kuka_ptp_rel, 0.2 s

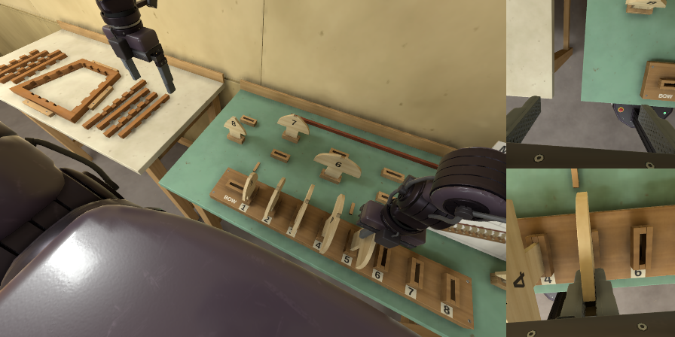R joints 117 39 -128 128 -62 5 -8, 363 -157 134, 0 0 -100, 1 -100 0, 9. L joints -5 135 -5 100 -69 42 108, 407 485 331, 0 0 -100, 0 -100 0, 110. Torso joints 810. Base. Head 28 57. Camera 116 34 647, 47 25 -84, 47 -88 0

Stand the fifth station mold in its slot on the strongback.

R: PTP_REL {A1 -0.80, A2 -0.27, A3 -0.27, A4 -0.42, A5 0.41, A6 -0.72, A7 -0.19}
R: GRIP(0.0)
